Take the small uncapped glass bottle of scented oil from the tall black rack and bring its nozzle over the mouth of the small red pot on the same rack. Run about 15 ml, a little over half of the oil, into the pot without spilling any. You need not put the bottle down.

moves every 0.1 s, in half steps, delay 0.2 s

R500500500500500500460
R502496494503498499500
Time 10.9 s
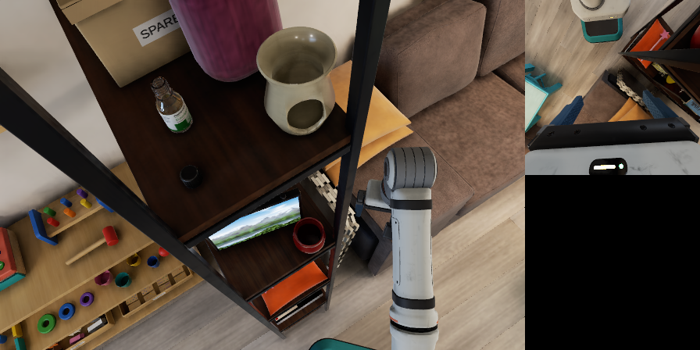C562 R544703324501600500403500525110e540692244

R505492482511494498500
R504482466518488498500
R497472454525482495500
R487464452526480494500
R475456451527478496500
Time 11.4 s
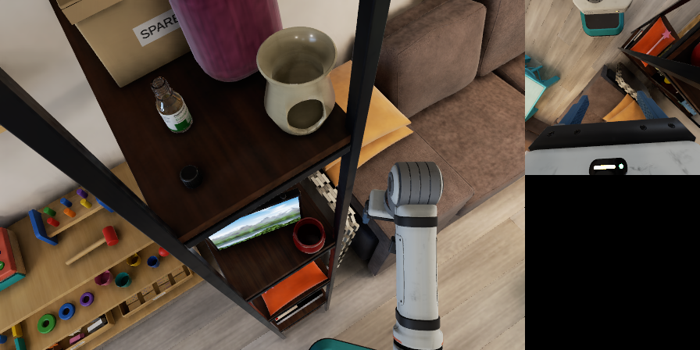C562 R545700319501600509402499519084e540690236

R465450456526476498500
R453446458526476498500
R442442460526476501500
R436440463525474503500
R433440466525474503500
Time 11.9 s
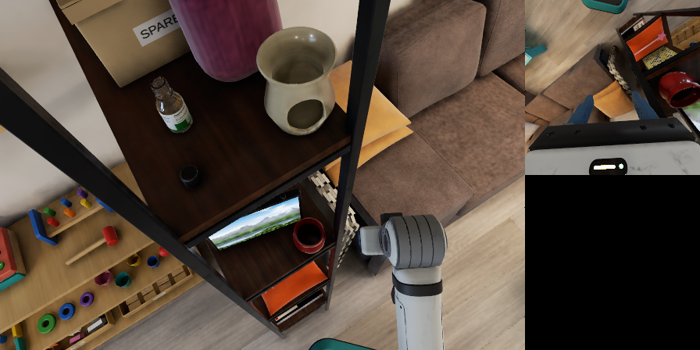C562 R536688307500594533400500498070e539689216

R431442470525476503500
R431442470525476505500
R433446474524474507500
R435448475525474510500
R435450475525476510500
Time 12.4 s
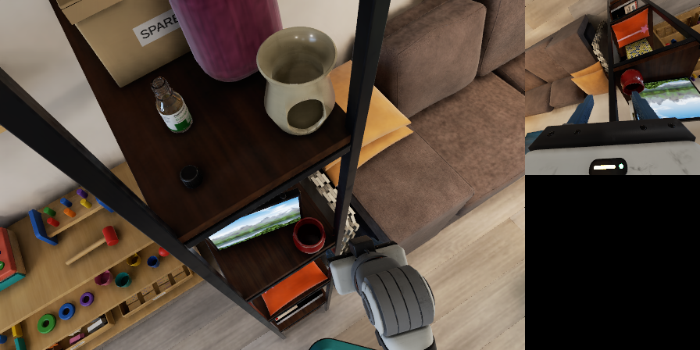C562 R518672299487584553403501476070e543690207

R435450475525476510500
R435450475524476511500
R435450475523476513500
R436448473523474513500
R441452476520476514500
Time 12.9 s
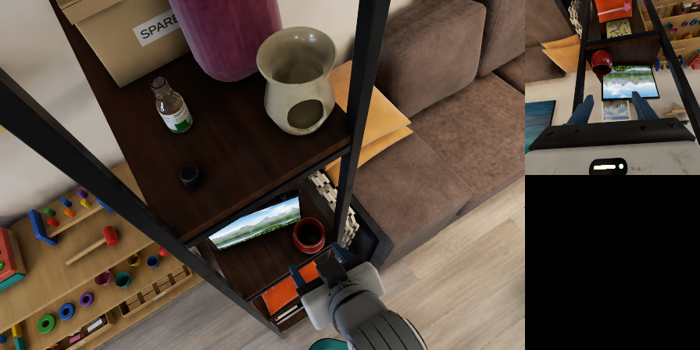C562 R501659292468569565411500455070e549691204

R451460479516482511500
R467474485510488507500
hold
hold
R500500500
